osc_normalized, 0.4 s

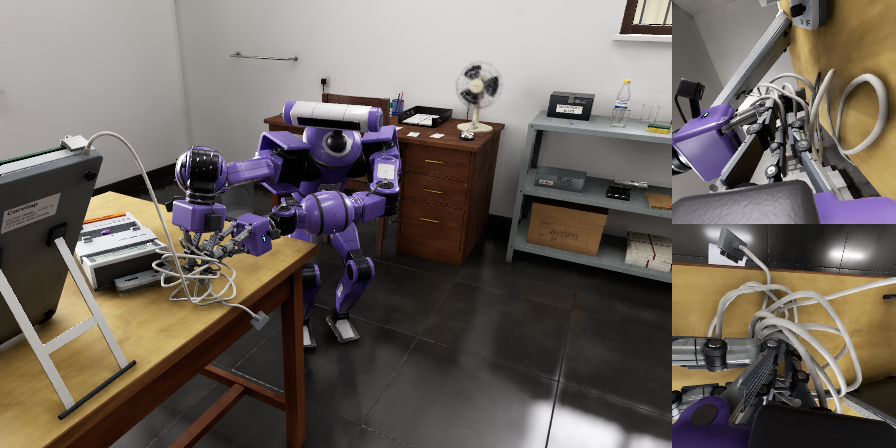R 791 -510 826, 18 -19 -96, 55 -79 26, 5. L 754 -468 849, 59 -81 -3, 2 6 -100, 9. Camera 1815 -474 1376, -88 26 -40, 28 96 1

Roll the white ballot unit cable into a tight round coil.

[-0.016, 0.014, 0.073, 0.000, 0.000, 0.000, 0.88, 0.004, 0.005, 0.001, 0.000, 0.000, 0.000, 0.92]
